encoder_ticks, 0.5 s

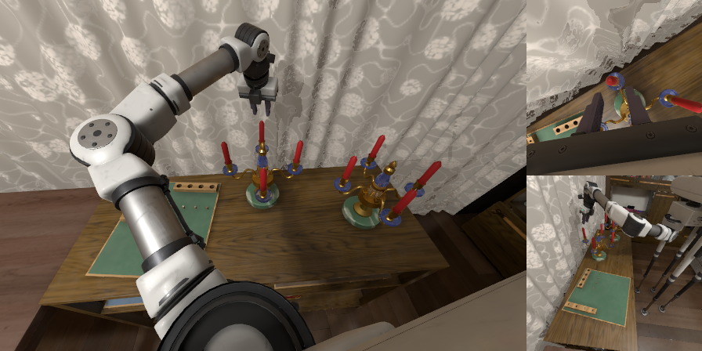R joints -29 106 78 86 84 85 -29, 824 -194 1121, 30 -19 -94, -51 -86 1, 34. Torso joints 652. Base. Camera 246 -23 1444, 66 -20 -73, -29 -96 0
1719,3259,2933,3028,3002,3010,1715,34,652,0,0,2048

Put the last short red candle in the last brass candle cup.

1757,3317,2933,2964,2856,3217,1722,60,652,0,0,2048
